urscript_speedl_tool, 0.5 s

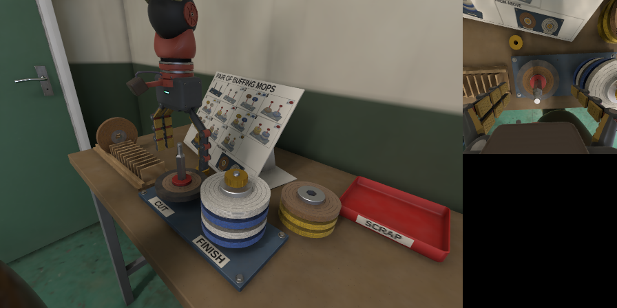R -101 229 436, 0 100 -1, 73 -1 -68, 132. Base. Camera 344, 2 44 90, 100 -4 0

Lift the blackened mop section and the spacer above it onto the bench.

speedl(in_tool([-0.002, -0.003, 0.115, 0.00, 0.00, 0.00]), a=5)
rq_move(0)
set_base([0.000, 0.000, 0.000])
